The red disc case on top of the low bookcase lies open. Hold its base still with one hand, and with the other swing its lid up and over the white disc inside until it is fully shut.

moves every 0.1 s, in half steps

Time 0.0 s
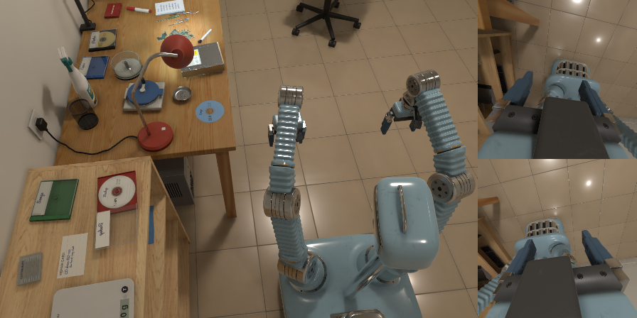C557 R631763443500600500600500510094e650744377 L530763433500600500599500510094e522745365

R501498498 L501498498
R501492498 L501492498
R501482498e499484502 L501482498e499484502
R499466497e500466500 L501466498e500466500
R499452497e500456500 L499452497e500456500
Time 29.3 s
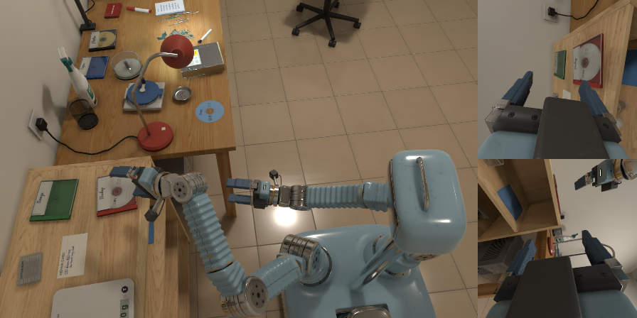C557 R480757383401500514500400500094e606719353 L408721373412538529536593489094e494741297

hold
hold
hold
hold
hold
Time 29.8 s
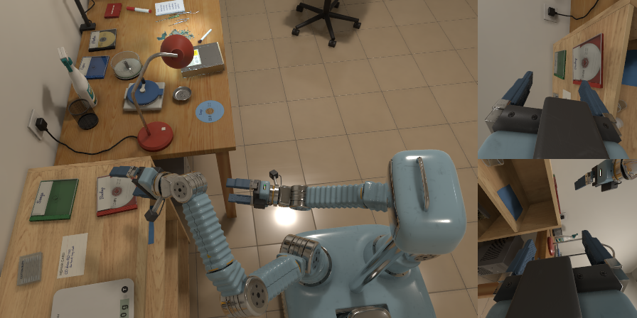C557 R480757383401500514500400500094e606719353 L408721373412538529536593489094e494741297

done
